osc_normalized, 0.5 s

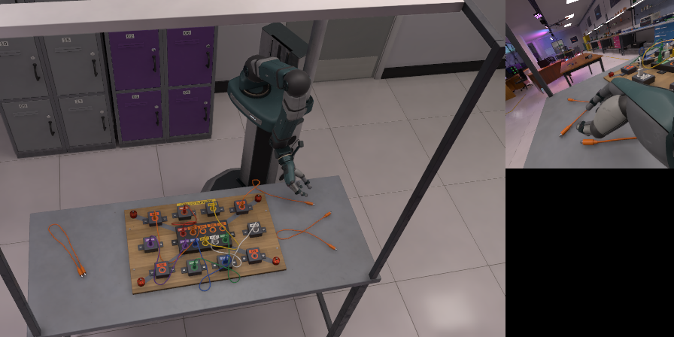R 149 463 95, -38 78 -49, 90 43 0, 16, tips 15 25 124, 15 69 125, 7 43 74. Base. Camera 1314 1243 1846, -46 -44 -77, -76 64 10

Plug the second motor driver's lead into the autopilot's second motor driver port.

[-0.058, 0.082, -0.219, 0.135, 0.064, -0.003, 0.66, 0.000, 0.000, 0.000, 0.000, 0.000, 0.000, 0.000, 0.000, 0.000, 0.000, 0.000, 0.000]
